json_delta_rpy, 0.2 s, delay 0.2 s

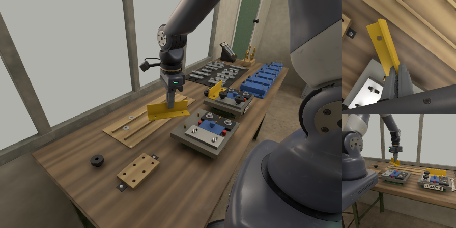R 470 -95 127, 0 1 -100, 79 -62 0, 3. Base. Camera 157 352 438, 48 -69 -54, -81 -58 2

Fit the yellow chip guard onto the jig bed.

{"arm": {"position": {"x": -13.8, "y": -18.6, "z": -10.0}, "rotation": {"roll": 0.3, "pitch": -0.2, "yaw": 10.3}, "grip": 0.00}}
